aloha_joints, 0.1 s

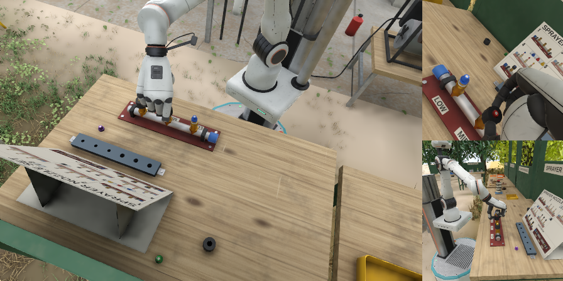R joints 24 8 106 22 68 -105, 579 -88 89, -2 1 -100, 74 67 -1, 14, tips 24 41 154, 25 90 156, 9 62 95, -14 57 85, -30 57 76. Torso joints 399. Camera 946 339 767, -47 -29 -83, -64 76 9
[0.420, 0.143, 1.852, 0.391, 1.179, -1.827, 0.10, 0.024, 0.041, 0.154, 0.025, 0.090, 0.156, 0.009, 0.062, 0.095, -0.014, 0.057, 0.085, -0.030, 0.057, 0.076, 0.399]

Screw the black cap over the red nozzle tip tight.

[0.381, 0.026, 1.988, 0.436, 0.890, -1.443, 0.00, 0.025, 0.054, 0.150, 0.027, 0.076, 0.151, 0.009, 0.062, 0.091, -0.014, 0.058, 0.082, -0.030, 0.058, 0.073, 0.399]
